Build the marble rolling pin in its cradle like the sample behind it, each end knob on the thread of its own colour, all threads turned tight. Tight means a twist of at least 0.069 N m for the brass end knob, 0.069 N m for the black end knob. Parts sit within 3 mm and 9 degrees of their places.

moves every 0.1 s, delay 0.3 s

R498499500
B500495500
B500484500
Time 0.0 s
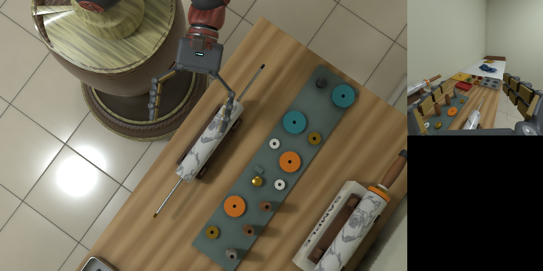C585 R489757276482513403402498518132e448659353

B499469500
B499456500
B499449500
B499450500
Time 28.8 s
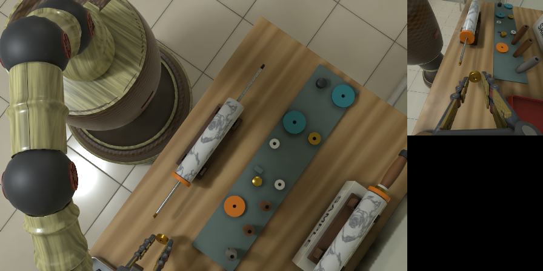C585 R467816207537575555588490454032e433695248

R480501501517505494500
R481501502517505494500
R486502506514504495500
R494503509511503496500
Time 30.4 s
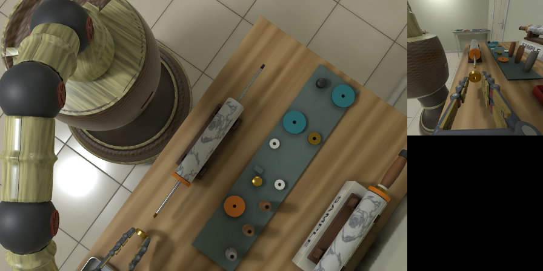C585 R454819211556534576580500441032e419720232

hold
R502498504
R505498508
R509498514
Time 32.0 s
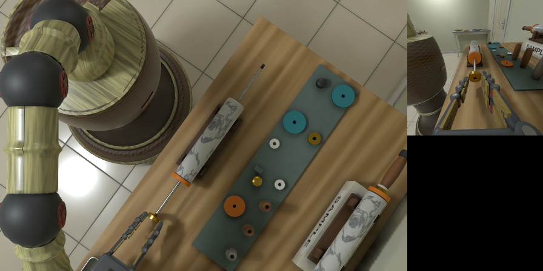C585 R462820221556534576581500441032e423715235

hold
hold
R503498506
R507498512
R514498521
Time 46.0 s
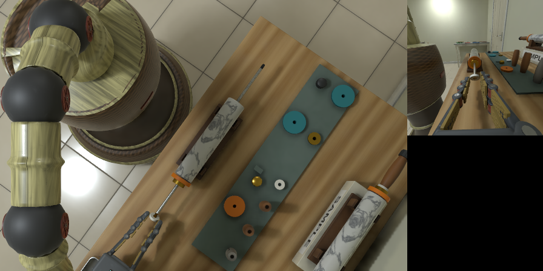C585 R463821222559519579580500440026e423723230

R498498500
R495498495
R492497490498500501500
R492496490493500504500
R494495495489500508500
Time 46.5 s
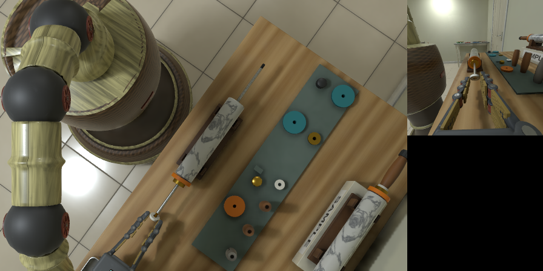C585 R463821221558519579580500440026e423723230

R497493499486500510500
R499493500485500511500
R499493499485500511500
R499493499486500511500
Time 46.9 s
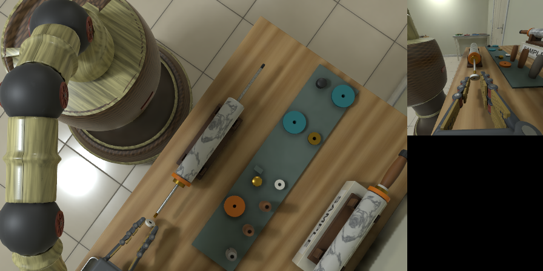C585 R460820218557532576580500440026e422719232

R499494500487500509500
R499494500489499507500
R499495500492500505500
R499497501495500504500
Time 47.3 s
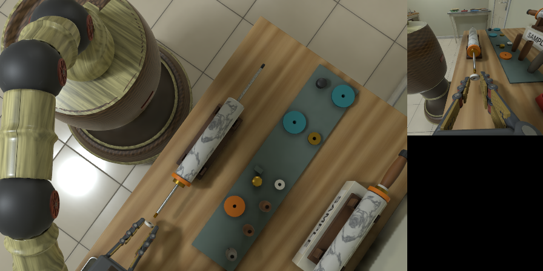C585 R460818217550555567580500440026e424703240

hold
hold
hold
R503498505
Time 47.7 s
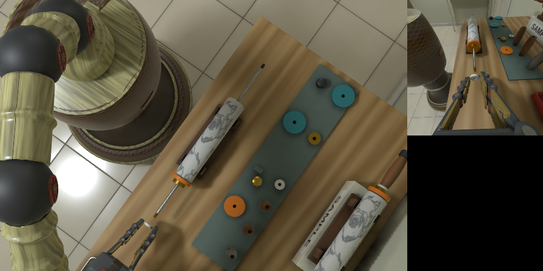C585 R459817217545565561580500440026e426694246

R505498509
R506499510
R505501508
R504502506
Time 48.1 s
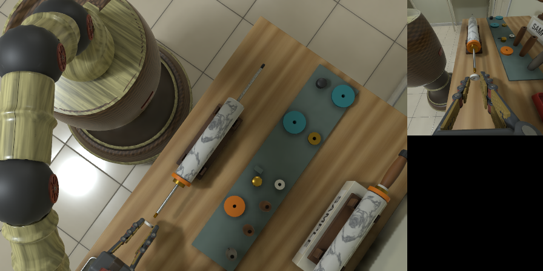C585 R460817218545565561580500440026e426694246

R503501506
R504499508
R504498508
R503497506
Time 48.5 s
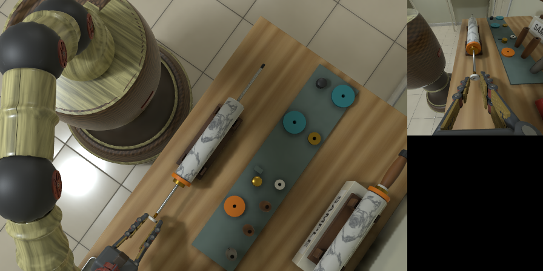C585 R462818221545565561580500440026e427693247

hold
hold
hold
R503498506
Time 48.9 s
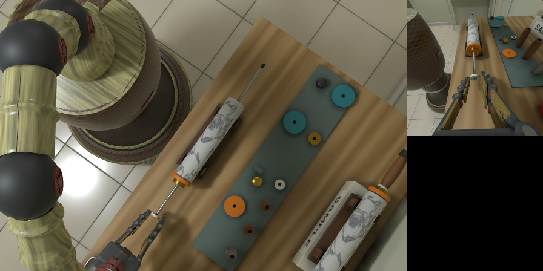C585 R464818223545566560580500440026e428692248

R506498511
R512498519
R517497526
R521497531
R520498531
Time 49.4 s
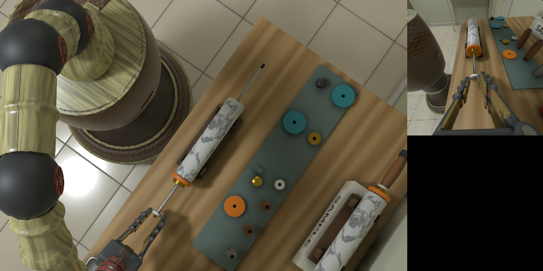C585 R465818225545566560580500440026e429691249

R518498527
R513498520
R508498513
R504499507500500500514
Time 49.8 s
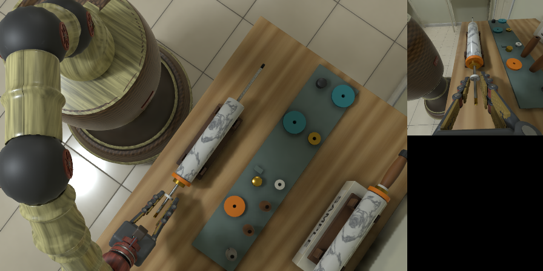C585 R473818236545566560580500440026e434687255

R502499505
Re501506502
hold
hold
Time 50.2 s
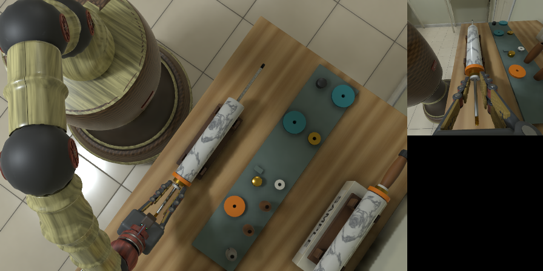C585 R477818241545566560580500440025e436685258

hold
hold
hold
hold
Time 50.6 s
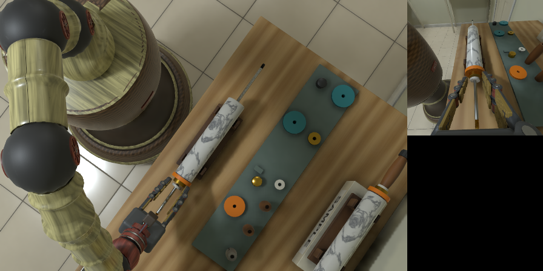C585 R478818242545566560580500440039e436686258

hold
hold
hold
R499499501
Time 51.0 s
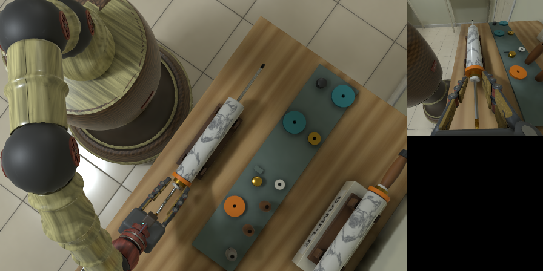C585 R478818242545566561580500440039e436686258

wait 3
R498492499500500500503
R496484496
R495474493499500500500
R495468492498499501500
R502472492493498502500
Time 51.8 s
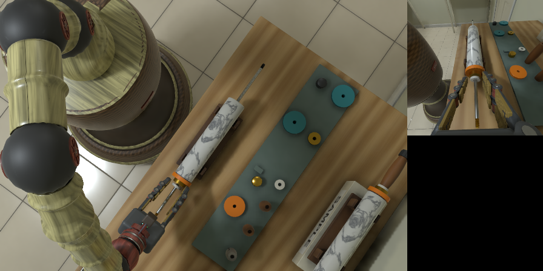C585 R477817242545566561580500440039e436685258

R511481495488497503500
R518489499485495504500
R521492501483494505500
R522494501482495506500
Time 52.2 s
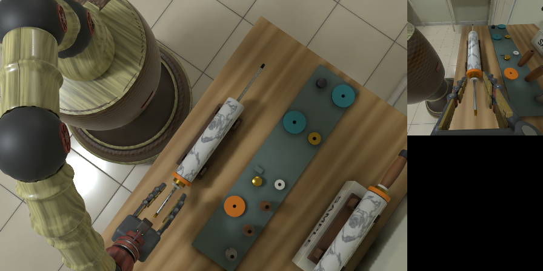C585 R476806238543569558581498441042e435678264

R522494502481495506500
R522494503481495505500
R522494503481495505500
R522495504482495505500
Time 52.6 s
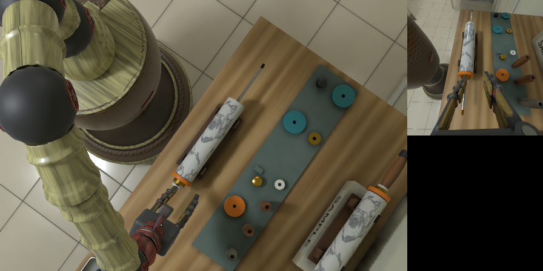C585 R485803237534584542585492449042e440670277

R523496504482495505500
R523496505482495505500e506495527
R522496505482494505500
R522496506482494505500
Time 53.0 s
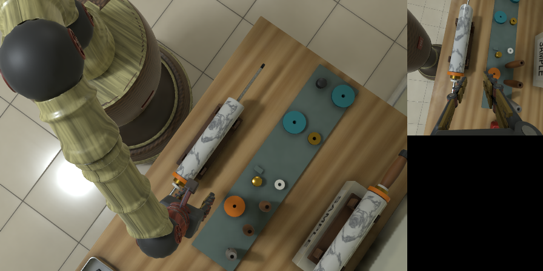C585 R494802238523595520590487458042e443663291

R523495506481495505500
R523496506481495505500
R522498507482495505500
R522499507482495505500
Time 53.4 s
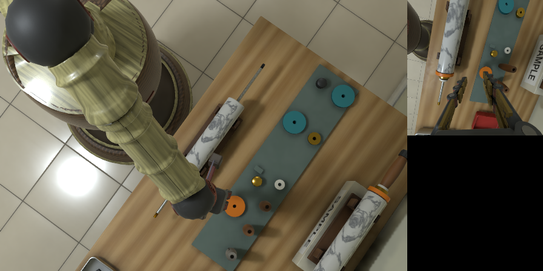C585 R504801240514599496594485470042e446661302

R522498507482495505500
R522498507482494505500
R521499506482494505500
R521500506482495505500
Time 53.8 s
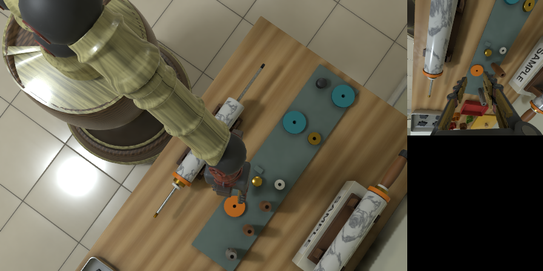C585 R514801242507595470597487481042e450662309

R522500507481495505500
R522501507481495505500
R520503506482495504500
R516507501486495503500
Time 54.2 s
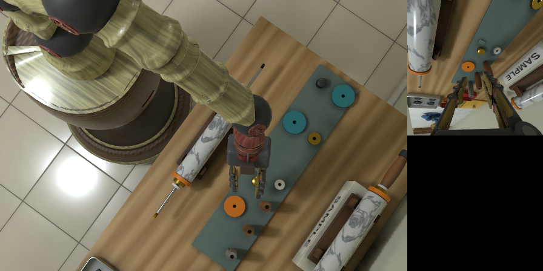C585 R524801245503585447599492492042e455668314

R512513495489496503500
R506519487
R502523482497499500500
R499518484
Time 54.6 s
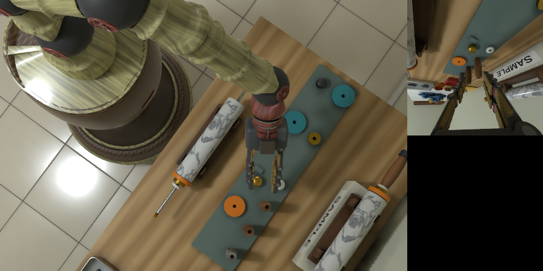C585 R533803247502569427600498500042e465677317

R497511490
R498503496
R498500499
hold
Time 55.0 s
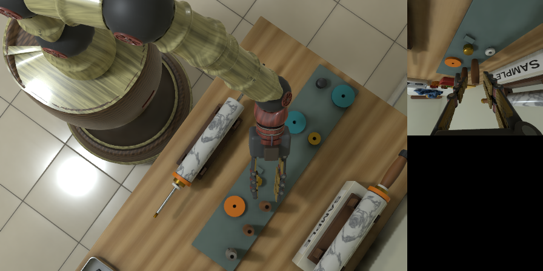C585 R536812241502564423600500502042e472685314

hold
hold
hold
R498499499
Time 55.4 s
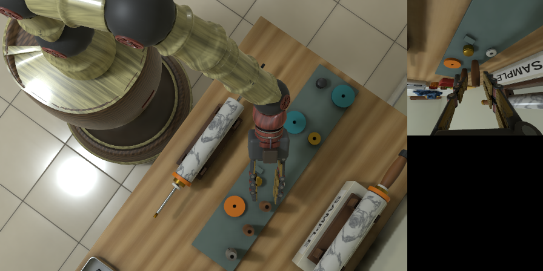C585 R536813240502564423600500502042e472686314

R498499498
R498498498
R498498499
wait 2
R499501498
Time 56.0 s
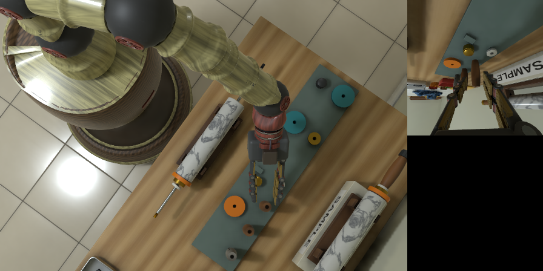C585 R535813240502564423600500502042e472686313

R499505495
R499512490
R500516486
R500516486
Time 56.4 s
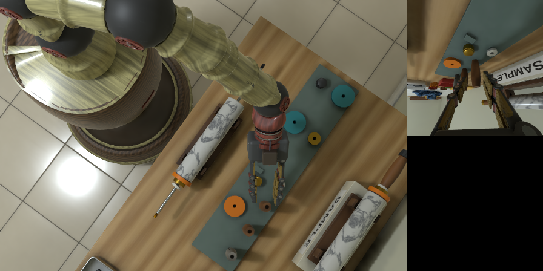C585 R535814239502564423600500502042e472687313

R499514488
R499508493
R498502497
hold
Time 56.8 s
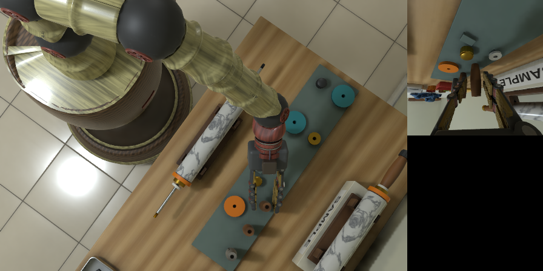C585 R536821234502564423600500502042e476691310

hold
hold
R499499499500500500477
hold
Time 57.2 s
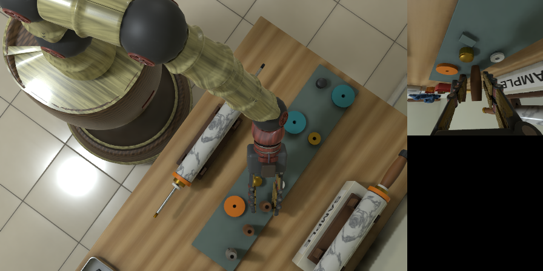C585 R536822232502564423600500502042e477693309

R499498500
hold
hold
hold
hold
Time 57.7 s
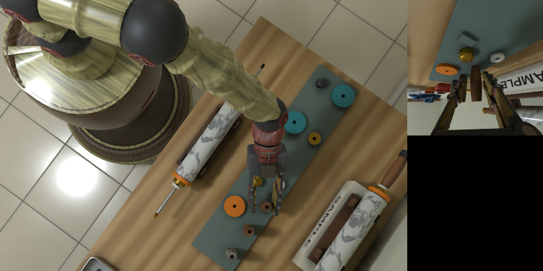C585 R536822232502564423600500502042e477693309

hold
hold
hold
hold
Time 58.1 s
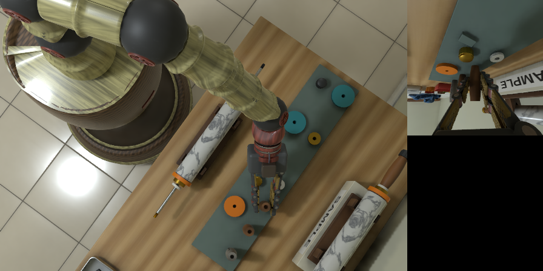C585 R536822232502564423600500502027e477693309

hold
R499494500
R499487500
R498476499
R497469499501500500500
R492467498504501499500
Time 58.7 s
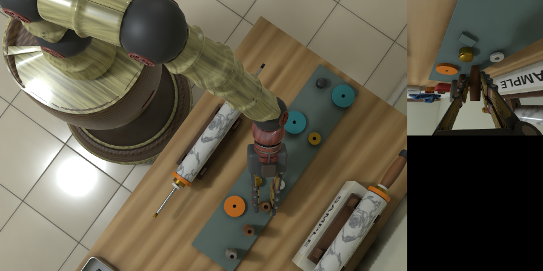C585 R536822232502564423600500502027e476693309

R487470495506503498500
R479477491510504497500
R472484488514505497500
R468488487517506496500
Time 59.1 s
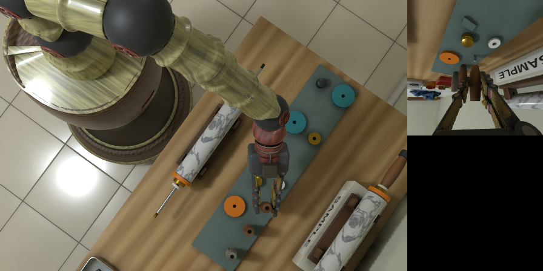C585 R535811232502566425600499502027e470685310

R467489487518506495500
R466490487518506495500
R466491487517506495500
R466492487517506495500
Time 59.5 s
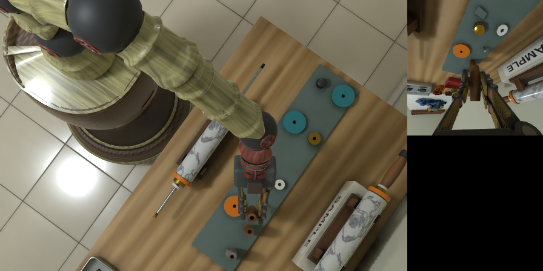C585 R524803228502578438600494495027e460674308

R465493487517507496500
R465495487518507496500
R465498488518506495500
R466500489518506495500
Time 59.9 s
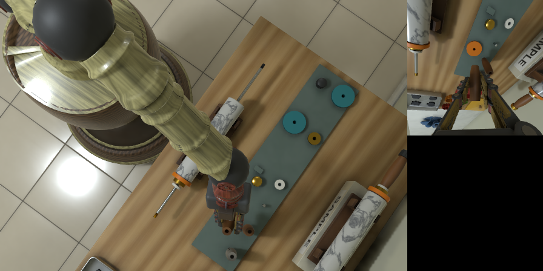C585 R510800223505591460598488485027e452664303

R466502490517506495500
R466505491517505495500
R466507491517505495500
R466510491517506495500
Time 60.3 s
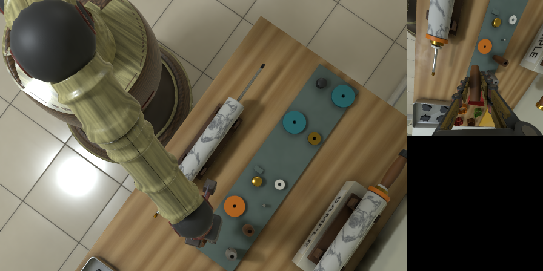C585 R496799218509598484595486472027e447660294

R466512492517506496500
R466513493517506496500
R467514493517506495500
R466515493517506495500
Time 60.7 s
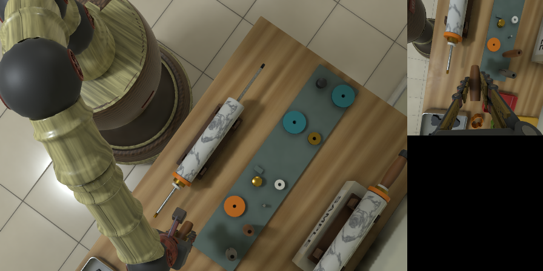C585 R482802214518598508591487461027e442664281

R466515494517505495500
R467515495517505496500
R469515497517505496500
R477513501514505496500
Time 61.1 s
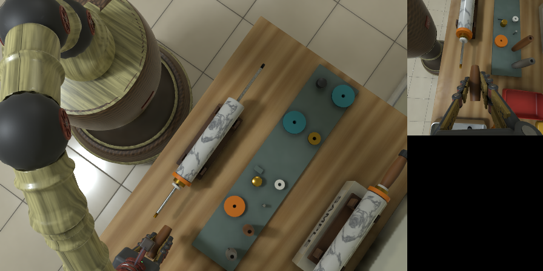C585 R467809210527591530586491450027e435674265

R486511506510504497500
R497506511505502499500
R504503513
R505500509
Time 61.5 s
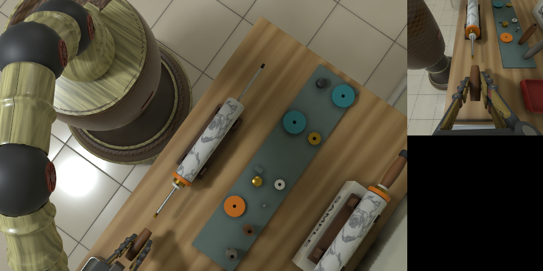C585 R455816208536579549582498443027e427687249

hold
hold
hold
hold
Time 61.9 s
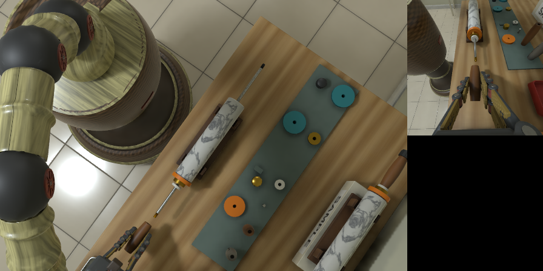C585 R455818212538577552581500441027e426688248

hold
R501498502
R501498503
R501498503
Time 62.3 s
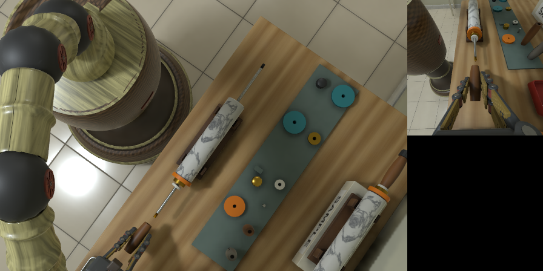C585 R455818212538577552581500441027e426688248

hold
hold
R500498502
R504498505500499500500
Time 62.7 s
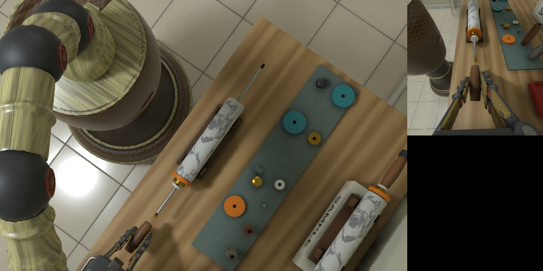C585 R455818212538577552581500441027e426688248

R507497508500497500500
R507499509
R505500507
R503501507
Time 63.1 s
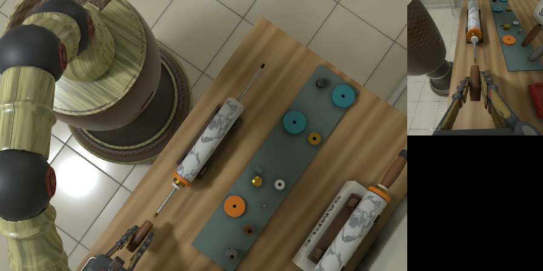C585 R456818213537577552581500442027e427688249

R503501506
R504500507
R505498508
R503497506
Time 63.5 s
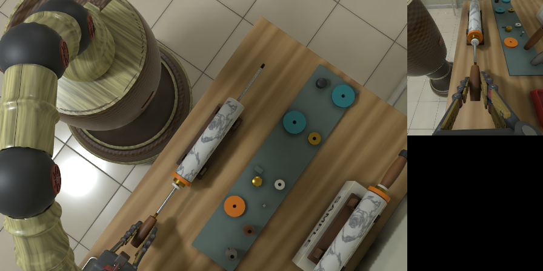C585 R459819216536577553582500443027e429687249

hold
hold
hold
hold
